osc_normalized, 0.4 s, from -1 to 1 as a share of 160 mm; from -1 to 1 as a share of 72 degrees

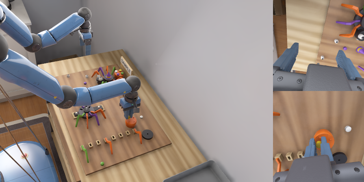R 620 -210 70, 1 0 -100, 100 4 1, 15. L 565 302 166, 0 0 -100, 0 -100 0, 94. Camera 117 -1018 1119, 40 62 -67, 88 -45 12

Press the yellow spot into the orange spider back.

[-0.029, -0.083, -0.014, 0.001, 0.005, -0.034, 0.99, 0.000, 0.000, 0.000, 0.000, 0.000, 0.000, -1.00]
